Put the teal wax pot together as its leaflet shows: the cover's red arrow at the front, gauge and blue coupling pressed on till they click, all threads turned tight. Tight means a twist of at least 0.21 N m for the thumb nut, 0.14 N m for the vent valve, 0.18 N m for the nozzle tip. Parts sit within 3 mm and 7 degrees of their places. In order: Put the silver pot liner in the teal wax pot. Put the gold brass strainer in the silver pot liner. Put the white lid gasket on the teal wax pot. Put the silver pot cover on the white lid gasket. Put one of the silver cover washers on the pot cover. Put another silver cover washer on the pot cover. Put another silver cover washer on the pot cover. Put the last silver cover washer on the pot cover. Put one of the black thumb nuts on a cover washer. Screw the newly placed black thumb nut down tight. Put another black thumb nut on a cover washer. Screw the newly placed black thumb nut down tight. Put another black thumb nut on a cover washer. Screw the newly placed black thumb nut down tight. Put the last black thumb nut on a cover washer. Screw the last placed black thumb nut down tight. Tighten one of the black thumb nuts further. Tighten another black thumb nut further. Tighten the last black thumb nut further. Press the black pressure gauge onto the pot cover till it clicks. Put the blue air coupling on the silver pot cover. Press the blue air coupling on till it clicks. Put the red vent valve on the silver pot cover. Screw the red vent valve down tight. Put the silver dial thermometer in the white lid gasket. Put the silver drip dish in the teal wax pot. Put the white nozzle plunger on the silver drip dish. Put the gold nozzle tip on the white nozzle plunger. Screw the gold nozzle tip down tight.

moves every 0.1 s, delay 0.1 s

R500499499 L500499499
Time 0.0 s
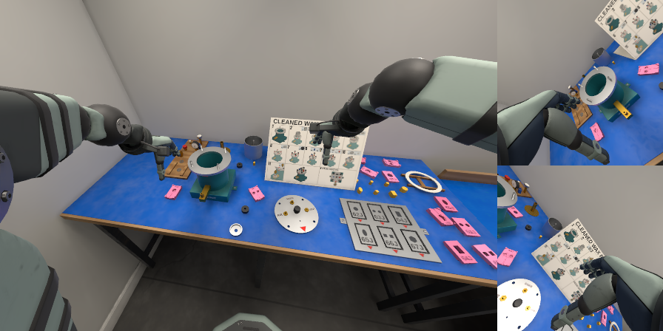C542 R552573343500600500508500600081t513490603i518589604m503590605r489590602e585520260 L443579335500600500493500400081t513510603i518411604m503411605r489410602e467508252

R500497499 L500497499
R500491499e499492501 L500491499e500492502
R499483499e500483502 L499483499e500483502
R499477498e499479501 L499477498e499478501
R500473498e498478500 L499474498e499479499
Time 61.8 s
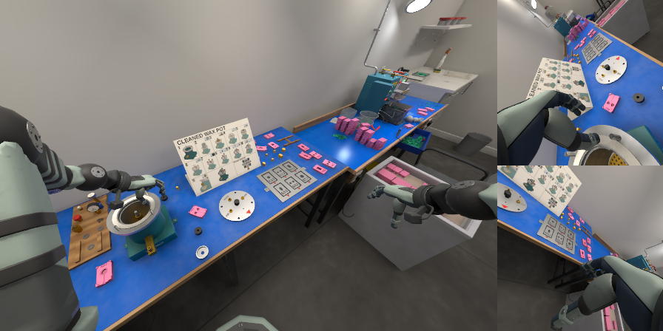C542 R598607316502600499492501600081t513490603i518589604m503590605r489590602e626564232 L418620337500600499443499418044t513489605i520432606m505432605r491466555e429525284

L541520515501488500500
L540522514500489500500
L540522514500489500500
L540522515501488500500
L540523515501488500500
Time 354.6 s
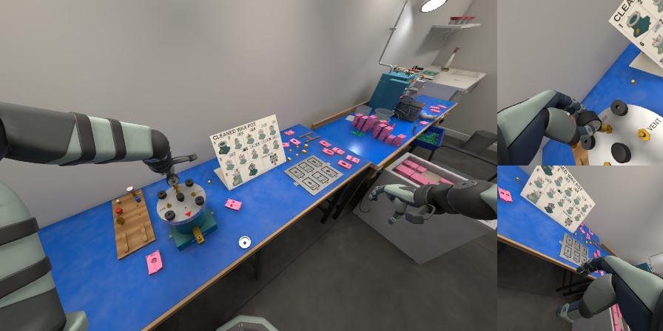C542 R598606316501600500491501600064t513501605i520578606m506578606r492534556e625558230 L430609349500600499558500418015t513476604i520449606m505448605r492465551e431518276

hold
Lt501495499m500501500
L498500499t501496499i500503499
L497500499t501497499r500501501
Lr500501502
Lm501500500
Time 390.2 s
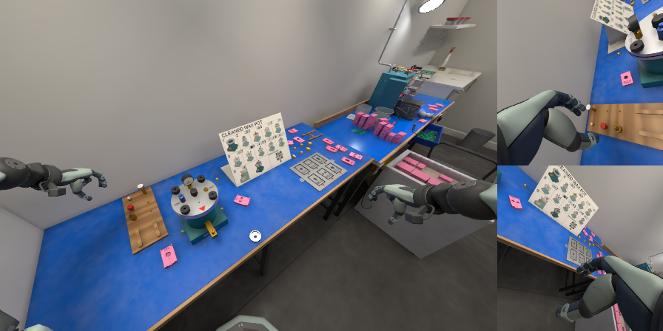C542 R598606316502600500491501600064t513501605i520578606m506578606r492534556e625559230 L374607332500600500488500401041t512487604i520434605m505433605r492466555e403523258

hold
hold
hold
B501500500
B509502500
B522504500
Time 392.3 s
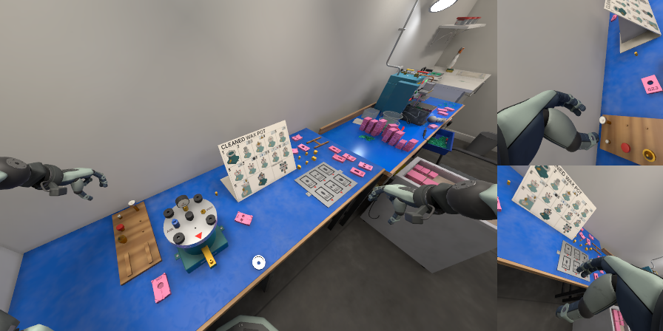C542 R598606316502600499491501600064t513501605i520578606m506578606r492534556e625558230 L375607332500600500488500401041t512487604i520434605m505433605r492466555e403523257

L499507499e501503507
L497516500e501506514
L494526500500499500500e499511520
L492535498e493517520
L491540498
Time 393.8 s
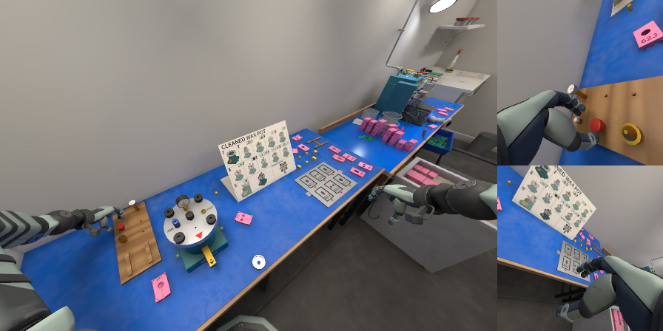C542 R598606316502600500491501600064t513501605i520578606m506578606r492534556e626559230 L364658331500600499492499400041t512487604i520434605m505433605r492466555e387557272

hold
hold
L500498499
L500499499
L500502500
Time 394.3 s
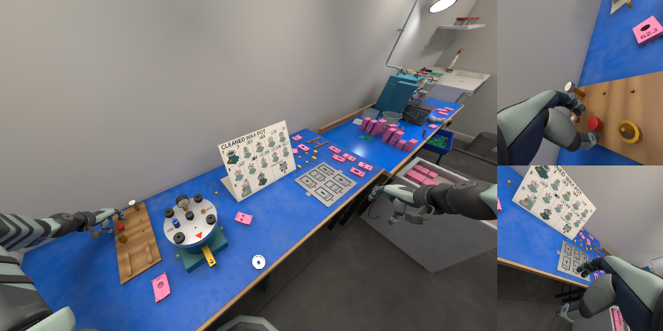C542 R598606316502600500491501600064t513501605i520578606m506578606r492534556e625559230 L364660331500600500492500400041t512487604i520434605m505433605r492466555e387559272

L501506500
L501509500
L501511499
L500509499
L500506499
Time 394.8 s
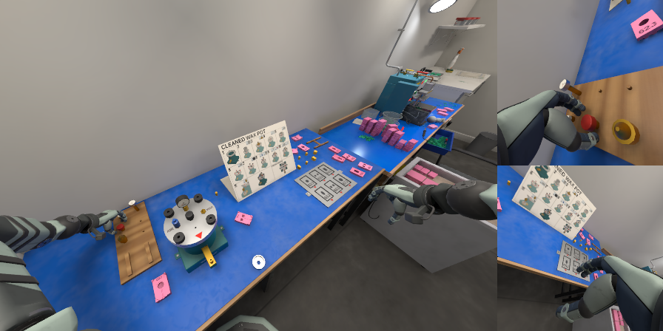C542 R598606316502600500491501600064t513501605i520578606m506578606r492534556e625559230 L364664332500600500492500400041t512487604i520434605m505433605r492466555e386562273

hold
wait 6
Lt500496500i500503500m500503500
Lt500495500i500505500m500505500
hold
Lt500496500i500505500m500505500
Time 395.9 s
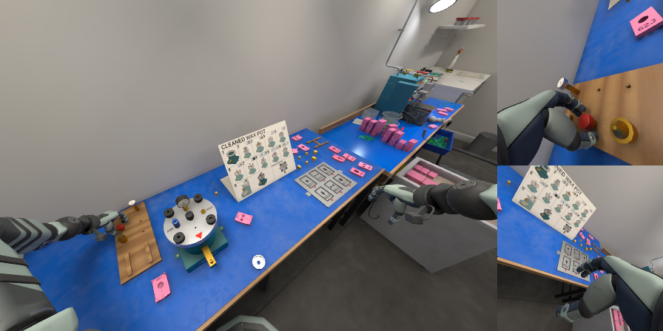C542 R598606316502600500491501600064t513501605i520578606m506578606r492534556e625559230 L364666332500600500492500400037t513485604i520436605m505435605r492466555e386564273

Lt500497500i500504500m500505500
Lt500497500i500504500m500505500
Lt500497500i500504500m500505500
Lt500497500i500504500m500505500
Lt500496500i500504500m500505500
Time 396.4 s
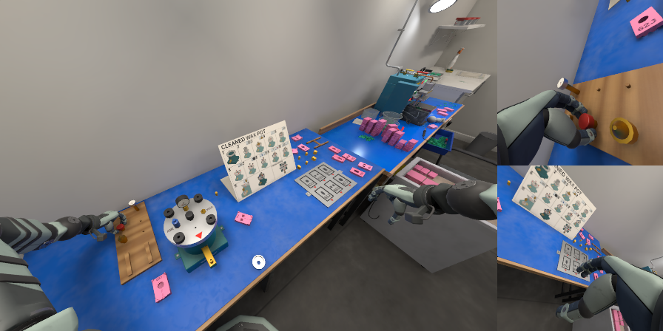C542 R598606316502600500491501600064t513501605i520578606m506578606r492534556e625559230 L364666332500600500492500400025t513480604i519442605m505443605r492466555e386564273

Li500504500m500502500
Lt500501500m500499500
Lt500494499i500502499m500503499
L501499498t501487497i499505498m500507497r500500498
Lm500506498
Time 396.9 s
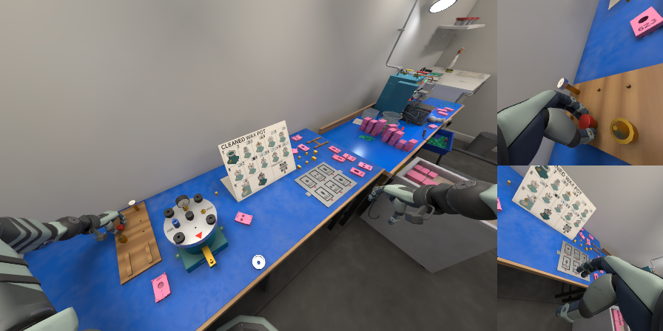C542 R598606316502600500491501600064t513501605i520578606m506578606r492534556e625559230 L364665332500600500492500400022t513480605i520446605m505445605r492466555e386564273

Li499506499m499507498r500500497
hold
Lr500500498e498501497
L500499499t501488497i499507498r500500498e492503488
Le489504482
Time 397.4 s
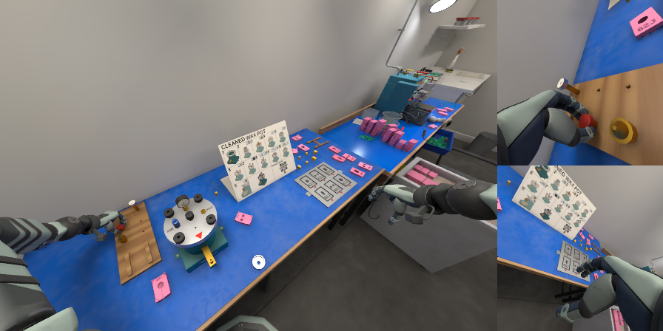C542 R598606316502600500491501600064t513501605i520578606m506578606r492534556e625559230 L364665332500600500492500400019t513478604i519446606m505446605r492466552e385563273

Lr500500498e489506481
L500498498t501487496r500500498e490507482
Le491508483
Lr500499498e491511483
Le492512482
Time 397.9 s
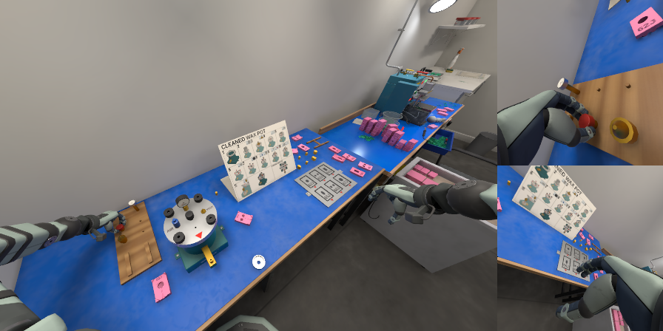C542 R598606316502600500491501600064t513501605i520578606m506578606r492534556e625558230 L364665332500600500492500400019t513478604i519446605m505446605r492466549e380566262

Le493514484
L500498498e494515486
Lr500499499e495513487
Le496512491
L500498498e497511494
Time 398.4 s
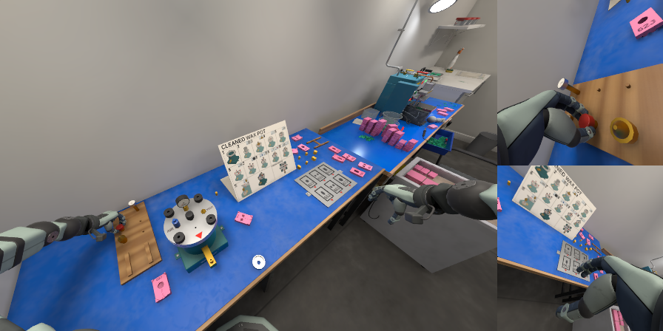C542 R598606316502600500491501600064t513501605i520578606m506578606r492534556e625559230 L365666332500600500492500400019t513477604i519446605m505446605r492465548e376574253

Le499509496
Le500507498
L500497498
L500494498
L501489499
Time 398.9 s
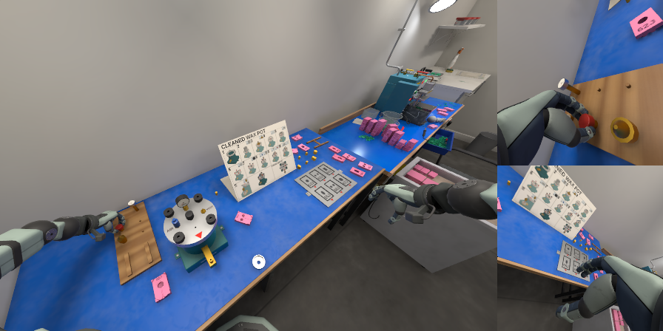C542 R598606316502600500491501600064t513501605i520578606m506578606r492534556e625558230 L364665332500600500492500400019t513477604i519446605m505446605r492464547e375578250

L503483498499499499500
L507477498e497507488
L517472498500497500500e498508485
L526470497500494501500e499511484
L534468497500492501500
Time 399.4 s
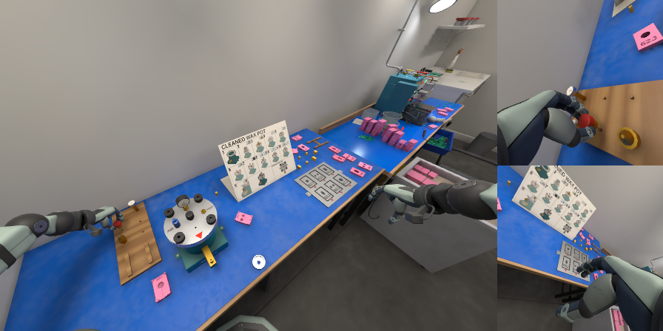C542 R598606316502600500491501600064t513501605i520578606m506578606r492534556e626558230 L368656332501600500495500400019t513477604i519446605m505446605r492464547e374583243

L539467497500492500500t500486496i499508497m500508497
L541466497500492500500t500484495i499509497
L541467498500491500500
L541467499500491500500
L540468498500491500500
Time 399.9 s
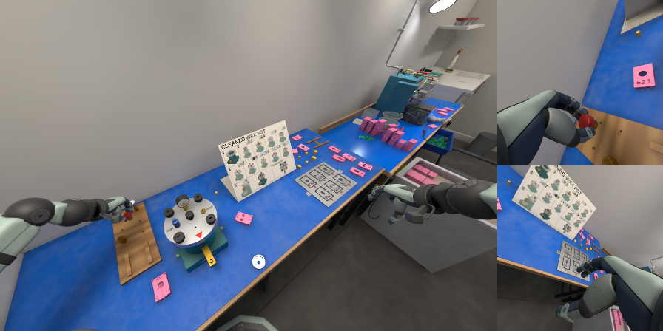C542 R598606316502600500491501600064t513501605i520578606m506578606r492534556e625558230 L390638331500600500511500401019t512477604i520446605m505446605r492464547e374584241

L541467498500491500500
L542467498500491500500
L542467498500492499500
L543467498500492499500e523443532
L543468498500491499500e533432529
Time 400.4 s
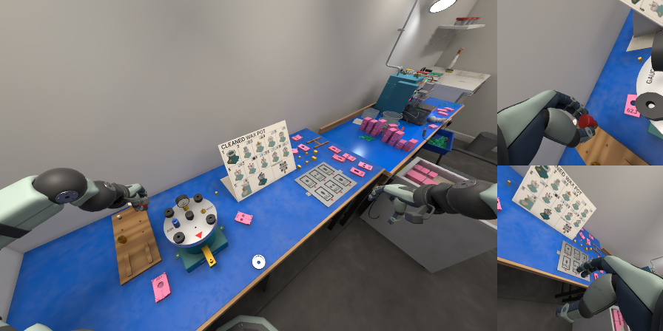C542 R598606316502600500491501600064t513501605i520578606m506578606r492534556e625558230 L412620330499600500527500404019t512477604i520446605m505446605r492464547e378564256

L543467498500491499500e543429522
L543469497500491499500e551434516
L544473497500491500500e557442512
L545483497500490500500t502484495e558458516
L547494497500490499500e561468516
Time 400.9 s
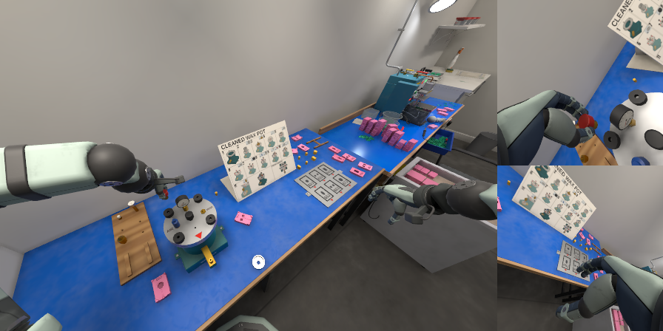C542 R598606316502600500491501600064t513501605i520578606m506578606r492534556e625559230 L435604329499600500543500410019t512477604i520446605m505446605r492464547e402528267

L544509497500491499500e559479519
L538521498500492499500
L528529498500494499500
L517530498500496499500
L507522499
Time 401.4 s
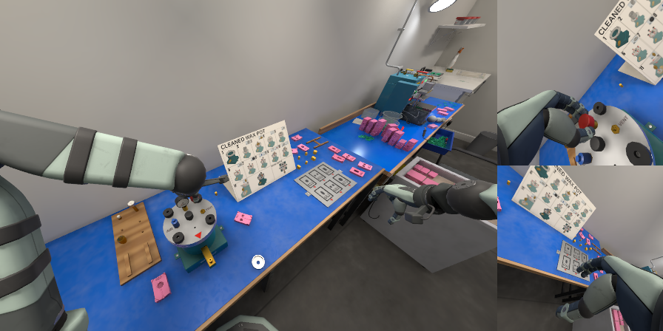C542 R598607316501600500491501600064t513501605i520578606m506578606r492534556e624558230 L456610328499600499558500418019t512477604i520446605m505446605r492464547e431520279

L501513499
L499506498
hold
hold
hold
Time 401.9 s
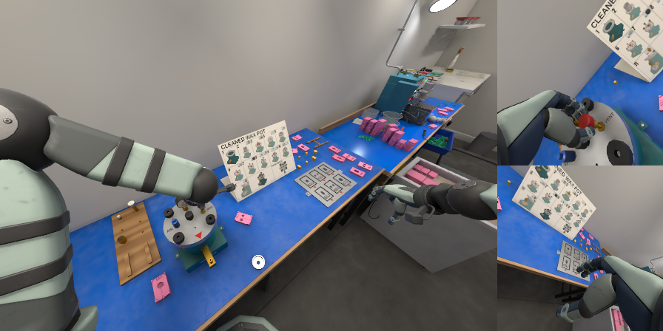C542 R598606316501600500491500600064t513501605i520578606m506578606r492534556e625559230 L459617328500600500559500419019t512477604i520446605m505446605r492464547e436523284

hold
hold
L497500499
hold
hold
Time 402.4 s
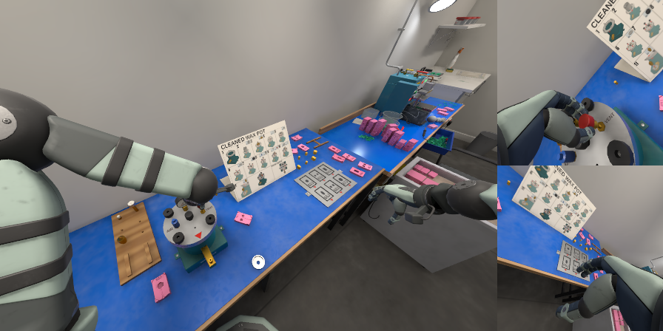C542 R598606316501600500491501600064t513501605i520578606m506578606r492534556e625559230 L459617328500600500559500419019t512477604i520446605m505446605r492464547e435523284

hold
L499501499501500501500
L499504499t503484495m500509496
L499506499
L499506499
L498506499
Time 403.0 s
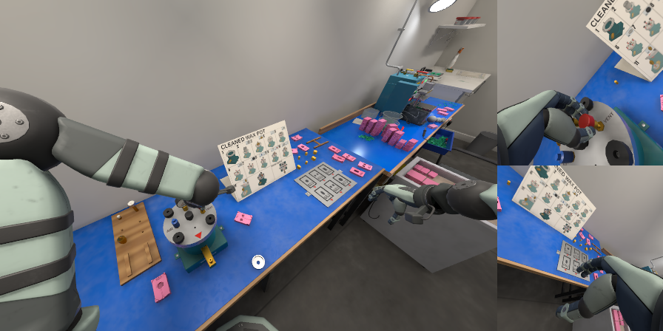C542 R598606316501600500491501600064t513501605i520578606m506578606r492534556e625559230 L458619328499600500559501419019t513477604i520446605m505446605r492464547e436524285

L498505499
L499504499
L499503499
hold
hold
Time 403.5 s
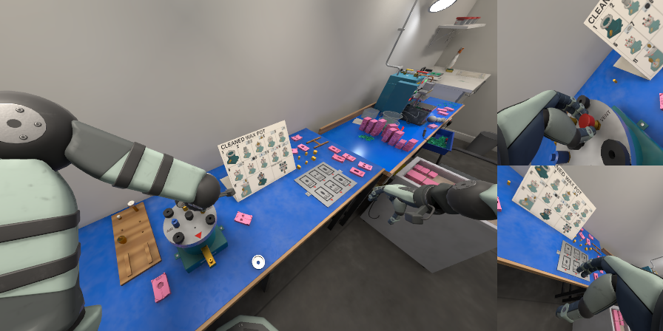C542 R598606316501600500491501600064t513501605i520578606m506578606r492534556e625559230 L458622328499600500559501419019t513478604i520446605m505447605r492464547e437525287

L500501499499500505500e517499501
L501501499499500509500t500484496m500508497e532496500
L502500499499500511500
L502501499498504510500e528499498
L500500499496523506500
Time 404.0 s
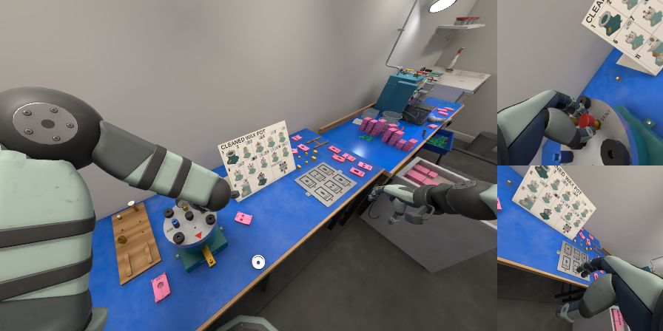C542 R598607316501600500491500600064t513501605i520578606m506578606r492534556e625559230 L459622328488599499558506419019t513477604i520446605m505446606r492464547e447524287

L499499499493543501500
L497499498492549499500
L497498498493546499500
L497498498493544500500
L497498498492544501500
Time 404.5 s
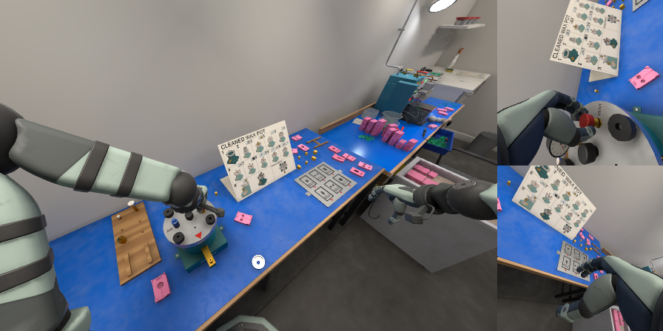C542 R598606316502600500491501600064t513501605i520578606m506578606r492534556e625558230 L459622327484599498492497400019t514477604i520446605m505446606r492464547e425523280

L497498497492545501500
L497499497491549500500
L497500496489553500500
L497500496489555500500
L497501496489557500500
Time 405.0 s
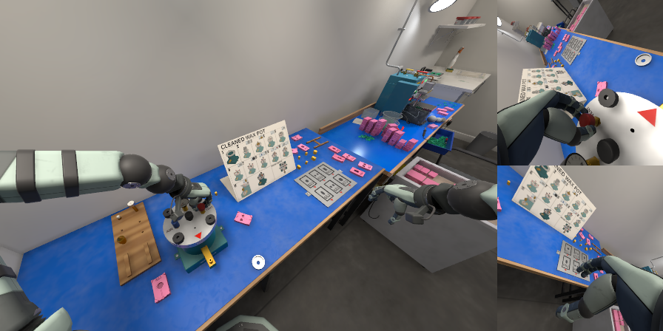C542 R598606316501600500491501600064t513501605i520578606m506578606r492534556e625559230 L459621327483598499417485446019t514476604i520444605m505446606r492464547e402534274

L497502496488556500500
L497502497488555500500
L497502497488555500500
L497502497489555501500
L497503498489555501500
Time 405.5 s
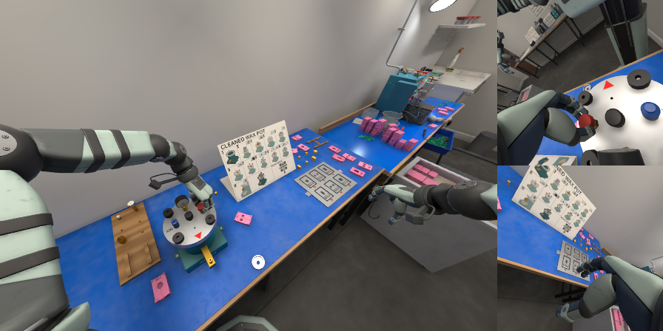C542 R598606316501600500491501600064t513501605i520578606m506578606r492534556e625559230 L459621327483599499415486550019t512477605i520446605m505446605r492464547e420533288

L498503498489555500500
L498504498489554500500
L498504499490551500500
L498503498494532501500
hold
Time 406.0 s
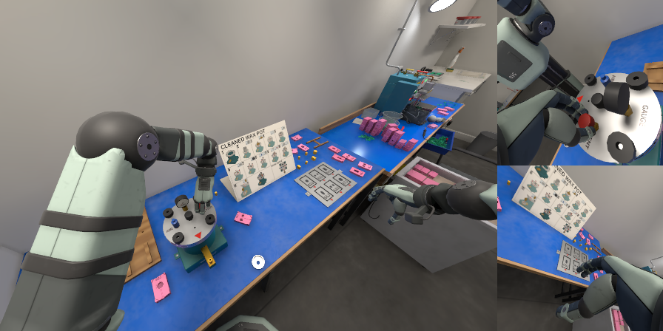C542 R598606316501600500491500600064t513501605i520578606m506578606r492534556e624558230 L458621328483599498499502600018t513477604i520446605m505447605r492464547e458534294

L497503499499502501500
hold
hold
Lt500488497i499507498m500505498
Lt500496499i500502499m500502499
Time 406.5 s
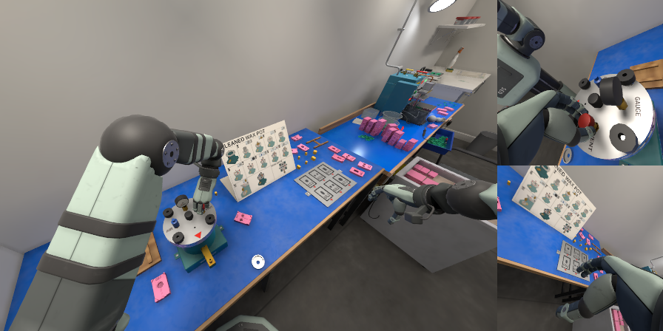C542 R598606316501600500491500600064t513501605i520578606m506578606r492534556e624558230 L458621328483598498509503600018t513477604i520446605m505447605r492464547e462535294

Lt500501500i500499500m500499500
hold
Lt500501500i500499500m500499500
Li500499500
Lt500503500i500497500m500498500
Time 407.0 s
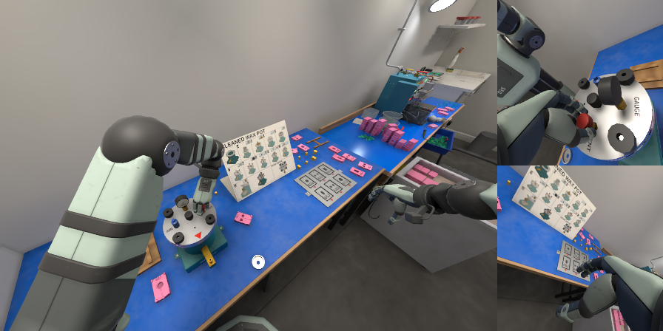C542 R598606316501600500491501600064t513501605i520578606m506578606r492534556e625558230 L458622328482598498509504600023t513480605i520444605m505444605r492464547e462535294

Lt500507500i500493500m500492500r500501502
Lt500510500i500490500m500487500r500501504
Lt500511500i500488500m500487500r500500505
L499499498t500511500i500488500m500488500r500501505
Lt500511500i500488500m500490500r500501504
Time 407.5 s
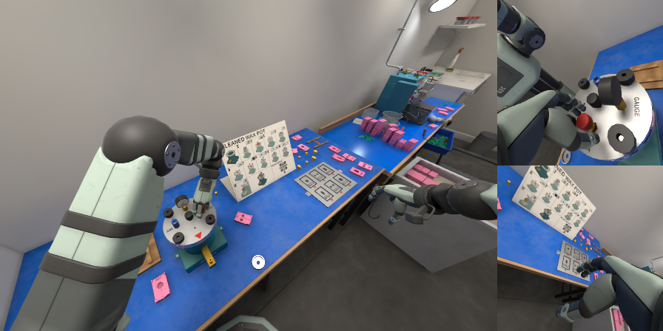C542 R598606316501600500491501600064t513501605i520578606m506578606r492534556e625558230 L458622328482598498509504600045t512490605i520433605m505431605r492465551e463535294

Lm500492500r500501503
hold
Lr500500501
Lr500500501
L499500498
L498498491
L498497485
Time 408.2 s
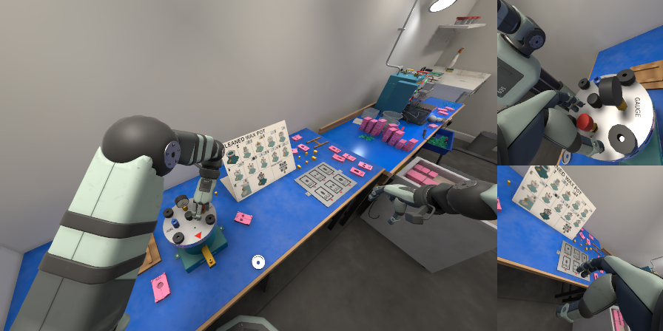C542 R598606316501600500491501600064t513501605i520578606m506578606r492534556e625559230 L458622327482598498509504600064t512499605i520423605m505422605r492466555e463535293

L498497484
L498498485
L502500489
L505500492t500495500
L505500491t499492501
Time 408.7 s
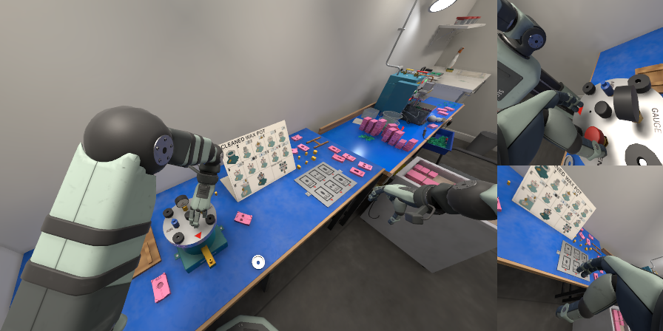C542 R598606316501600500491501600064t513501605i520578606m506578606r492534556e625559230 L458621321482598498508504600070t514505604i520423605m505422605r492466555e463530290

L503500489t498491501e505500498
L499499487t498489501e505500498
L494499487t500488501e502499498
L490500490t504487501e500499500
L488501495t507489501
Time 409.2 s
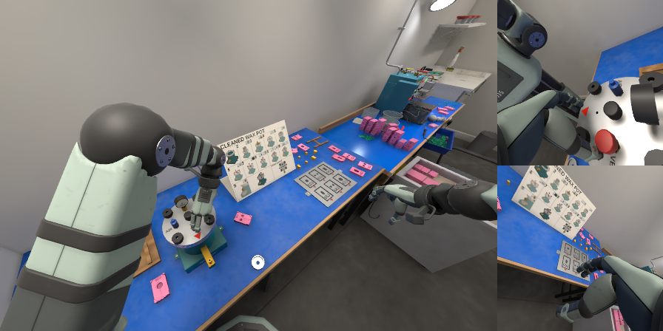C542 R598606316501600500491500600064t513501605i520578606m506578606r492534556e624559229 L459620317482598498509504600067t507502603i520423605m505422605r492466555e464528287

L488501500t509493501
L488501504t510498501
L491501507t510503501
L495501509t508508500
L498501510500499500500t505512500
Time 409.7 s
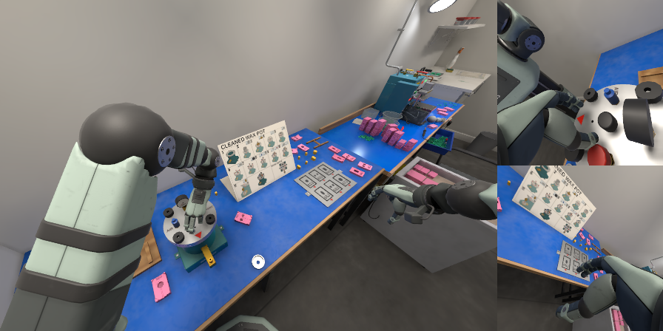C542 R598606316501600500491500600064t513501605i520578606m506578606r492534556e625558231 L455621317482598498509504600051t513486605i520423605m505422605r492466555e464529289

L502501510t501514499
L506500508t497515499
L509500504t494514499
L510500499t493510499
L509500495t492506499
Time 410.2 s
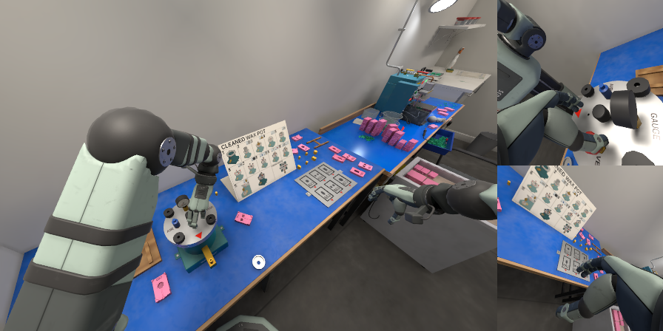C542 R598606316501600499491501600064t513501605i520578606m506578606r492534556e625559230 L457621321482598497508504600065t522500604i520423605m505422605r492466555e464531290

L506499492t490500500
L503499490t490496500
L499500489t490493501
L496500488t493490501
L492500490t498489501
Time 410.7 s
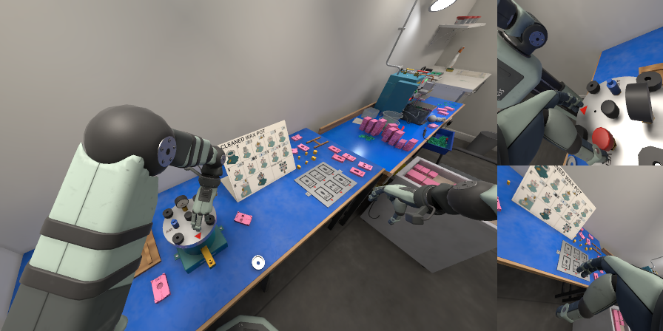C542 R598607316501600499491501600064t513501605i520578606m506578606r492534556e625559229 L460621318482598498508504600073t509508603i520423605m505422605r492466555e464529288

L489500494t503489501
L488500499t507492502
L488500504t510495502
L490501507t514498502
L492502509t516503502
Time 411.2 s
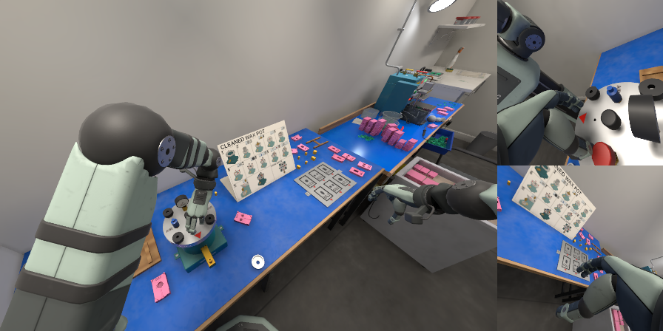C542 R598606316501600500491500600064t513501605i520578606m506578606r492534556e624558230 L456621316482598498509504599057t500492603i520423605m505422605r492466555e464529288

L495502511t516509501
L500502512t513515500
L505502510t507518499
L509501505t500519498
L510499499t498514498
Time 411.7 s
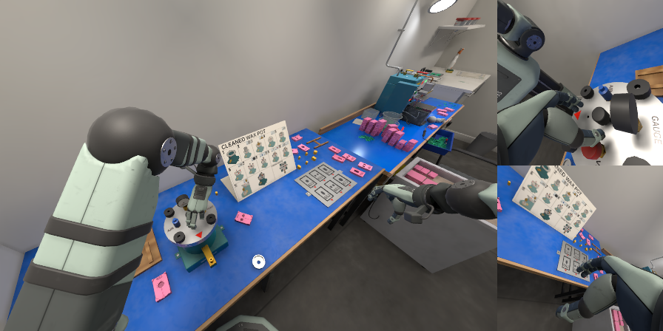C542 R598606316502600500491501600064t513501605i520578606m506578606r492534556e625558230 L456621321482598498508504600058t523493605i520423605m505422605r492466555e464531290

L508499495t497508499
L505499492t493503500
L502499490t491498501
L499500489t491494501
L496500488t491490502
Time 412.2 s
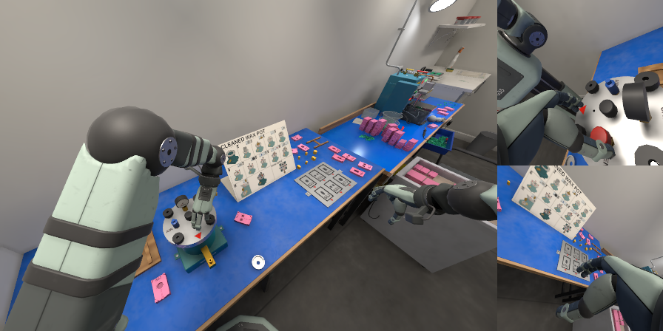C542 R598606316501600500491501600064t513501605i520578606m506578606r492534556e625559229 L460621319482598498508503600076t521511602i520423605m505422605r492466555e464530289

L493500488t492486501
L489500489t495484502
L486501494t502483502
L485500500t509488501
L486496504t513493502
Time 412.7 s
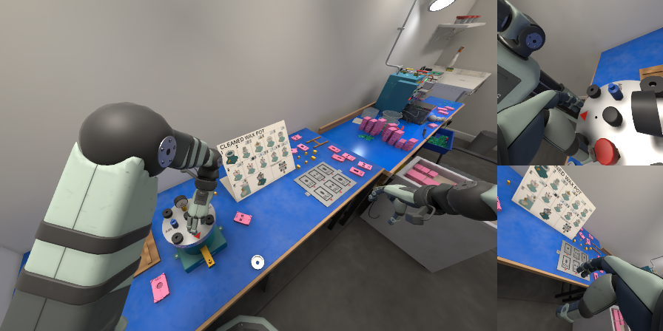C542 R598606316501600500491500600064t513501605i520578606m506578606r492534556e624559230 L457621316482598498509504599064t500499603i520423605m505422605r492466555e464528288

L488492507t514499501
L497493514t511505501
L506497521t505506500
L510498524t500507500
L509498522t497506500
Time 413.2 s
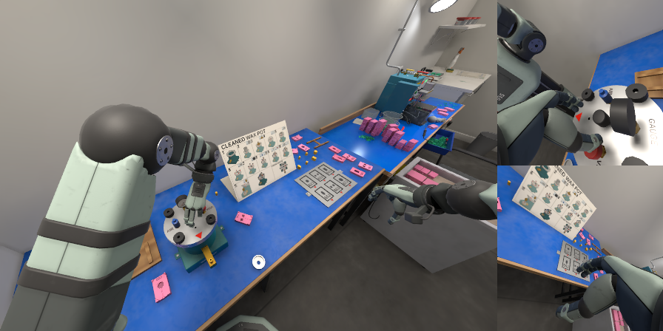C542 R598606316502600500491501600064t513501605i520578606m506578606r492534556e625558230 L456618322482598497508504600058t516493604i520423605m505422605r492466555e463530290

L504499513t497504500
hold
Lt498501500
Lt499500500
hold
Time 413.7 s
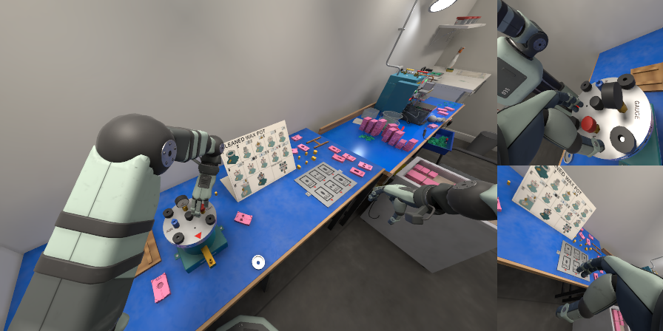C542 R598606316501600500491501600064t513501605i520578606m506578606r492534556e625559230 L458618328482598497508504600064t513499604i520423605m505422605r492466555e462534293

hold
hold
L500500499
hold
hold
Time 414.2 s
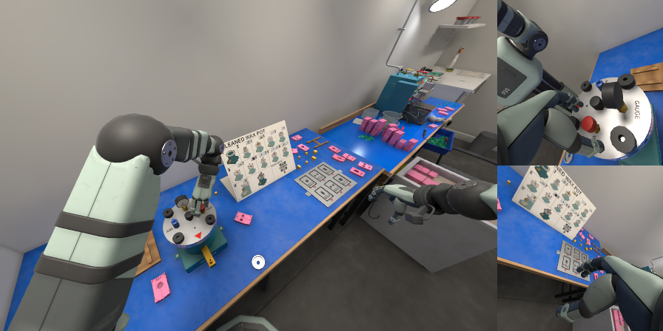C542 R598606316501600500491501600064t513501605i520578606m506578606r492534556e625559230 L458618328482598497508504600064t513499604i520423605m505422605r492466555e462534293

hold
L499500499504478500500t500495500i500504500m500504500
L498500498508456501500t500491500i500507500m500507500
L496499498509450501500t500489500i500510500m500510500
L497499498509449501500t500488500i500511500m500511500
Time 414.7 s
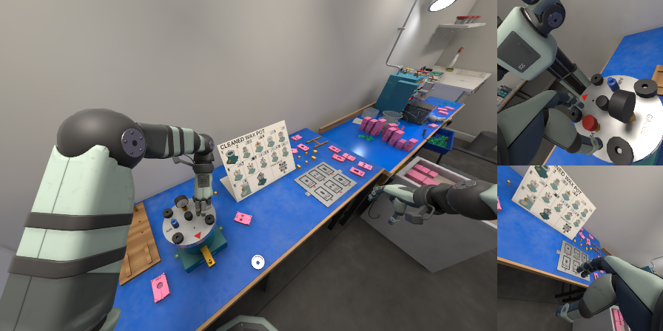C542 R598606316501600500491501600064t513501605i520578606m506578606r492534556e624559230 L458619328481598497467496594054t513494604i520428605m505427605r492466555e450533294

L500498497510449501500t500496500i500502500m500501500e449491484
L501498497510450501500t501483498i499508499m500507499r500500499
L500499497509450500500t500501500i500502500m500501500r500501500
L499500498509449500500t500498500i500504500m500504500r500500501
L499499498510449501500t500498500i500502500m500502500r500500501
